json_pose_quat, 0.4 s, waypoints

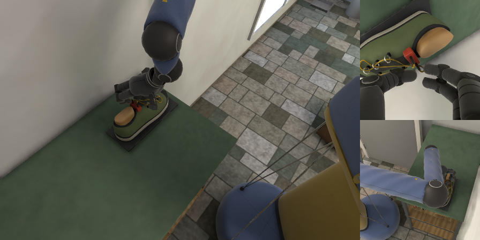R 747 -281 149, 52 -23 -82, 82 39 41, 11, tips 0 -18 158, 15 16 160, -15 16 160. Base. Camera 585 218 792, -2 -54 -84, -100 -4 5
{"arm": {"position": [0.747, -0.281, 0.149], "rotation": [0.294, 0.547, 0.782, 0.058], "gripper": 0.011, "thumb": [0.000, -0.018, 0.158], "index": [0.015, 0.016, 0.160], "middle": [-0.015, 0.016, 0.160]}, "base": [0.000, 0.000, 0.000]}

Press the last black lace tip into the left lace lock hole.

{"arm": {"position": [0.748, -0.280, 0.166], "rotation": [0.251, 0.561, 0.787, 0.048], "middle": [-0.015, 0.016, 0.161]}}
